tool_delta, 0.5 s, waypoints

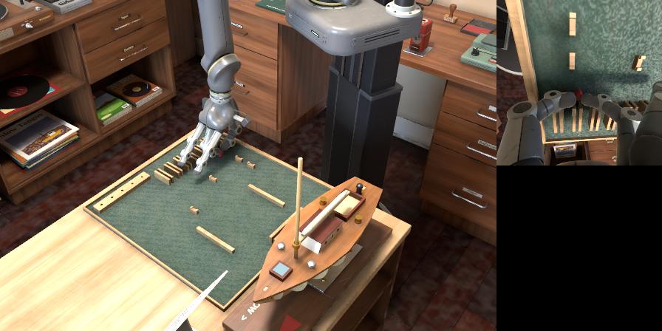R -104 966 1211, -6 100 -7, -64 -9 -76, 8, tips 0 -18 158, 30 125 157, 0 13 160, -30 124 157. Base. Camera 1806, -2 64 76, 100 2 0

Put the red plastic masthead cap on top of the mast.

R500500500500500500492t500502499i500491507m500495497r500491507 B500500500
